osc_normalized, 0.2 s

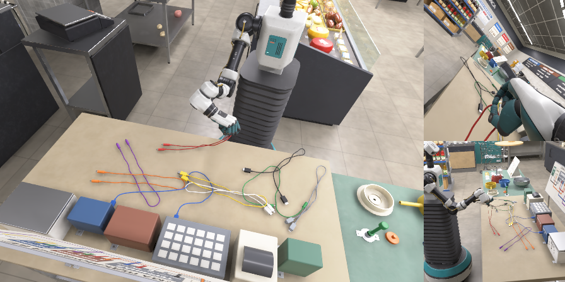R 549 -46 139, 18 40 -90, -6 91 40, 0, tips 17 39 107, 19 52 108, 7 44 64, -10 42 58, -22 41 52. Base. Camera 1257 83 910, -63 -20 -75, -37 93 7

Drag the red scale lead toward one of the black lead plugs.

[-0.012, 0.060, -0.209, -0.071, -0.017, 0.100, 1.00, 0.000, 0.000, 0.000, 0.000, 0.000, 0.000, 0.000, 0.000, 0.000, 0.000, 0.000, 0.000, -0.002, 0.000, 0.006, 0.000, 0.000, 0.000]
